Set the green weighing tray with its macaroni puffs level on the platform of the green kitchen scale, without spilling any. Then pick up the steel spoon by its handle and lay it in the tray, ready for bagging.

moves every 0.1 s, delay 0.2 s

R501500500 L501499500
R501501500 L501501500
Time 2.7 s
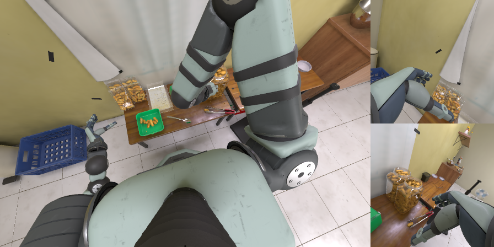C569 R523620337488592538590494542080t513490603i518589604m503590605r489590602e521518304 L410624304529531591595507468080t513510603i518411604m503411605r489410602e401611188

R501506499e500506500 L501505499e500506500
R501512499e500512500 L501511499e500512500
R501517499e500517500 L501516500e500518500
R501521500e499521501 L500521500e500520500
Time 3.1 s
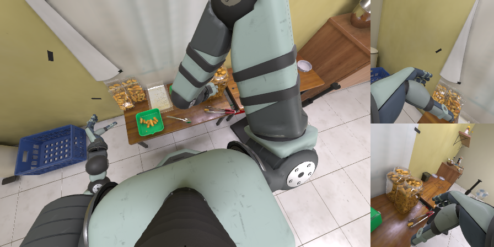C568 R522625340488592537590494543080t513490603i518589604m503590605r489590602e520523308 L410630306527531591595506469080t513510603i518411604m503411605r489410602e402616190

R501525500e498525502 L500525499e501522500
R501524500e498524502 L501524499e501522500
R500520499e499521500 L501520500e500521501
R500519499e500520500 L501519500e500521501
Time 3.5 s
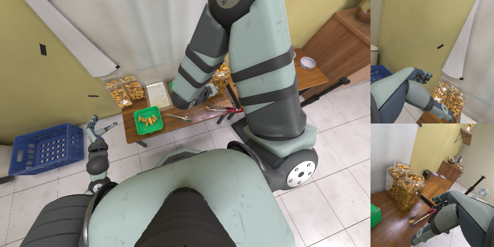C569 R524629337487592537589494544080t513490603i518589604m503590605r489590602e521526306 L411633302526531591595506470080t513510603i518411604m503411605r489410602e406618185

R501520500e500521500 L501520499e500521500
R501521500e500521500 L501520499e500521500
R501521499e500522500 L501520500e499521501
R501520499e500521500 L500520500e499521501
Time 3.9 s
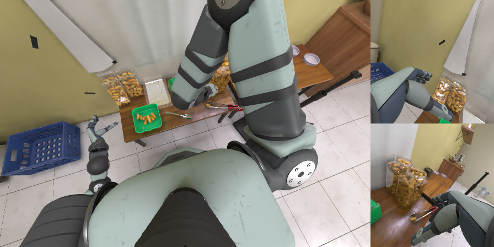C569 R523626340488592537590494544080t513490603i518589604m503590605r489590602e520523308 L410630306527531591595506470080t513510603i518411604m503411605r489410602e404615189

R501520500e500521500 L500520500e500521500
R500520500e500520500 L501519499e500521500
R500521500e500521500 L501520499e500521500
R501520499e500521500 L501520500e500521501
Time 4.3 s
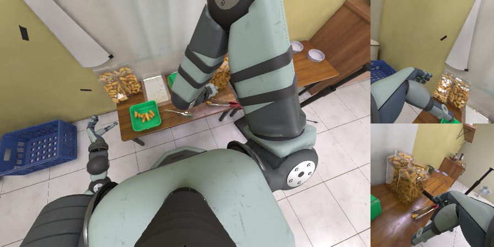C569 R524628338488592537590494544080t513490603i518589604m503590605r489590602e521525307 L411632304527531591595506470080t513510603i518411604m503411605r489410602e405618187

R501519499e501520500 L501519500e500520501
R501519500e501520500 L501519500e500520500
R501519500e501520500 L500518499e499520500
R500515500e503517498 L500515500e498519500
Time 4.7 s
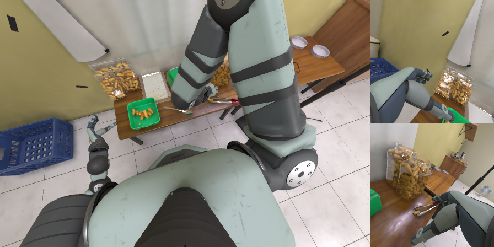C569 R523624339487592537590494544080t513490603i518589604m503590605r489590602e520522307 L410629304527531591595506470080t513510603i518411604m503411605r489410602e404614188

R500509499e504511497 L501509500e498514501
R501504499e502505499
hold
hold
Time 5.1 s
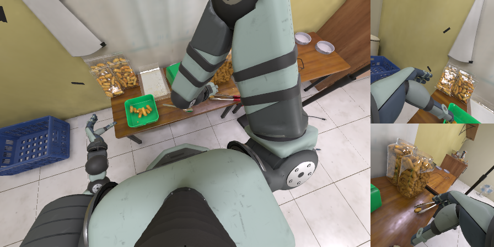C569 R518623335487592537589494544080t513490603i518589604m503590605r489590602e517520303 L406627300527531591595506470080t513510603i518411604m503411605r489410602e400613184

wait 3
Lr500501500
Li501500500m501500500r500517501
Li502500500r501544490
Lm502500500r502552464
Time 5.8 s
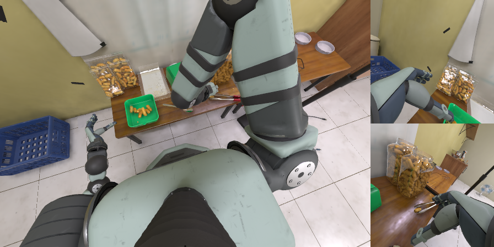C569 R521624335487592537589494545080t513490603i518589604m503590605r489590602e520521303 L409628299525531592596506471080t513510603i518411604m503411605r489410602e404615182

Lr502535457
hold
hold
Lr500501495
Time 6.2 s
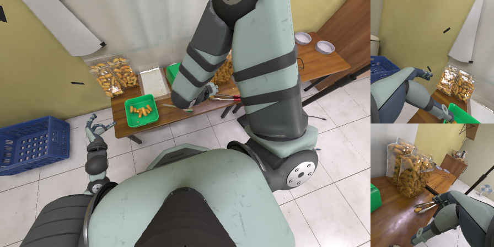C569 R521624335487592537589494545080t513490603i518589604m503590605r489590602e520521303 L409628299525531592596506471080t513510603i520411604m505411605r491465571e404615182

R502500500 L500500499t500499500r500500496
R507500501500501500500 L498502498497501502500
R514500502500503500500 L496505496494502504500i500501501m500502500
R521499504500504501500 L494507493491503506500
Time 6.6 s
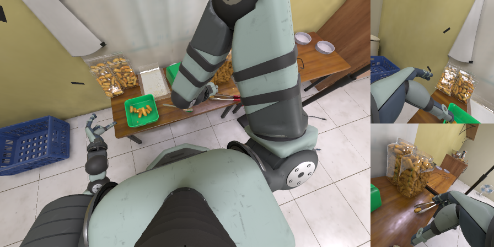C569 R521624335487592537589494545080t513490603i518589604m503590605r489590602e520521303 L409628299525531592596506471080t513510603i520411604m506411605r492467557e404615182

R526499505500505501500 L492510492488503508500t500498501i500503501m500503500
R530500506500505500500 L491511491486504509500
R533500507500506500500 L490512490484504509500t500497501
R535500507500507500500 L490512490484504509500t500495501m500501500
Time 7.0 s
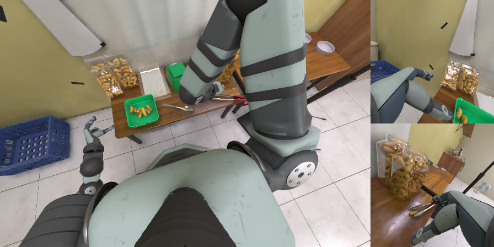C569 R531624337489592538592495539080t513490603i518589604m503590605r489590602e528521306 L406633296526548584593511465080t513509604i520415606m505413605r492467556e395603182

R535500507500507500500 L490512491485505509500t500488503i500502501m500505501r500499498
R534499507500506500500 L490512492485505510500t500499500i500500499m500503500r500499500
R535499507501506500500 L492511493485505511500t500498500i500499500e484471518
R535500506501506500500 L494509495486505511500t500485501i500506502m500508500r500500499e491481511
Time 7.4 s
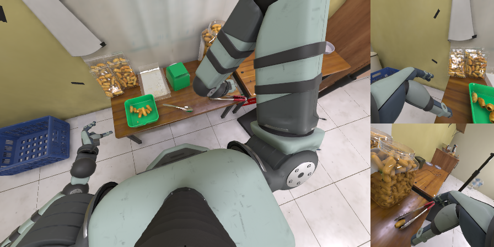C569 R546624341493592538595495530080t513490603i518589604m503590605r489590602e539520309 L401639291523569568589514456072t513501606i519416606m505416606r492466555e384585189

R534500506500507500500 L495507497486505511500t500501499i500502500m500502500r500501500
R533499507500507500500e531502502 L496506498487506512500t500503499m500501500
R531500507500506500500 L498505500487506512500t500505498i500499498m500501499r500500501
R527500505500505500500 L499504501488506513500i500502499m500502500
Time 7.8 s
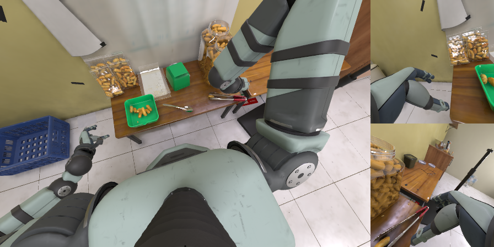C569 R559622343497592539598494520080t513490603i518589604m503590605r489590602e549519310 L395642290516585550582517445064t513497606i519420606m505421606r492466555e376578194

R523500504500504500500 L501504503488507513500t500498500i500504500m500503500
R518500503501503500500 L506504505489508513500t500495500m500503500
R514500503501502500500 L510503509491509514500t500485500i500507501m500508500r500500498
R508499502 L517503512493510514500t500500499i500501500m500501500r500501500
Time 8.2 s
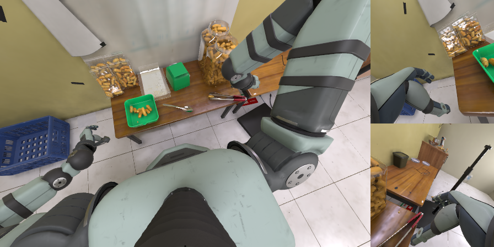C569 R570623345500592539599494513080t513490603i518589604m503590605r489590602e557520309 L394645291503595533572521433063t513498605i519422605m505423605r492466556e372571208

R503499500500501500500 L524501516495511513500t500501500i500502500m500502500r500500501
L534500520497512512500t500501500i500502499m500502500r500500501
L541498523499513511500t500496500m500505500
L547496522502512508500i500504500m500505500
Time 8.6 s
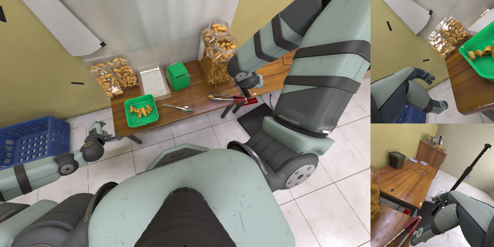C569 R573622346501592540599494511080t513490603i518589604m503590605r489590602e559520309 L402646296488596524556527421055t513494604i519425606m505427605r492466556e372563237

L549494520505511505500t500496500i501505500m500505500
L550493518507510503500t500496500i501505500m500504500
L548494515507509501500t500496500i500505500m500504500
L544500509507508500500t500498500i500502500m500502500
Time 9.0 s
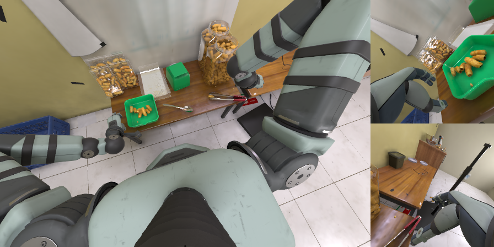C570 R573623346501592540599494511080t513490603i518589604m503590605r489590602e559520309 L422644306482593531538536414045t513489604i520431605m505433605r492466556e385561265

L537507503506506499500t501486498i499507499m500507498r500500498
L524513496t499500500i500501500m500501500r500500499
L512515492501501500500t500496500i500503500m500502500
L505510493501501500500t499505501i500499501m500497501r500500501
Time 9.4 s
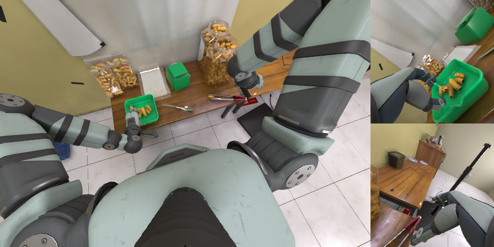C570 R573623345501592540599494511080t513490603i518589604m503590605r489590602e558520309 L440645310486590541529543415030t513481604i520437605m505439604r492466555e400564280

Lt500503500
hold
L499499500
hold
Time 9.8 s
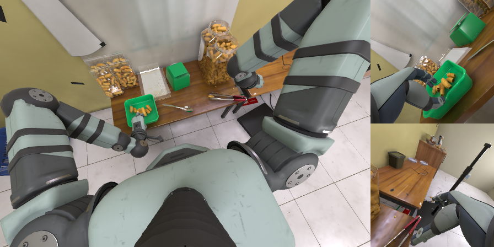C570 R573623345501592540599494511080t513490603i518589604m503590605r489590602e558520308 L442649308486590542528544415035t513484605i520436606m505437605r492466555e404566283

hold
hold
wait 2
L497508500t500499500i500502499m500501500
L495517501t500498500i500503499m500502500
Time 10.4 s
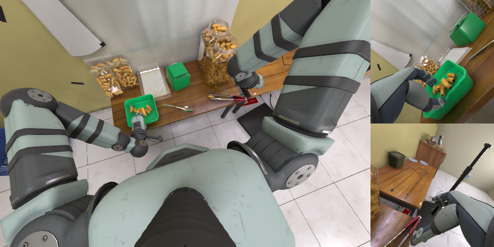C570 R573623345501592540599494511080t513490603i518589604m503590605r489590602e558520309 L442648308486590542528544415037t513485604i520436606m505436605r492466555e404566283

L495522501t500499500i500501500m500501500
L496523501t501492499i500504500m500504499r500500499
L498520500t500499500i500500501m500501500r500500501
L499515500t500497500i500503500m500504500r500500501
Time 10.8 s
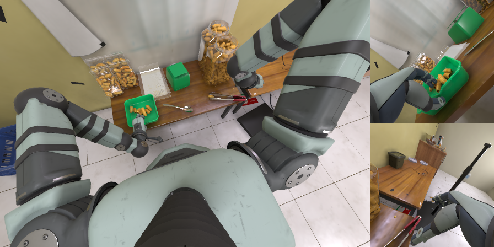C570 R573623345501592540599494511080t513490603i518589604m503590605r489590602e558520309 L440657308486590542528544415031t513483604i520439605m505438605r492466555e409569286

L499508500t500493499i500504499m500504499r500500499
Lt502478494i499512497m500510497r500500497
Lt500501500i500501500m500501500r500500499
Lt500500501i500501500m500501500
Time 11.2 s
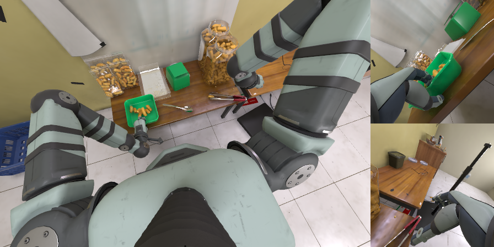C570 R573623345501592540599494511080t513490603i518589604m503590605r489590602e558520308 L440661308486590542528544415015t514472603i519445604m505444604r492466554e411572287

Lt500492498i500505499m500505499r500500499
Lt502475489i499513496m499513495r500500498
Lt499505502i501497501m500498502r500500501
Lt499509504i501495502m500496503
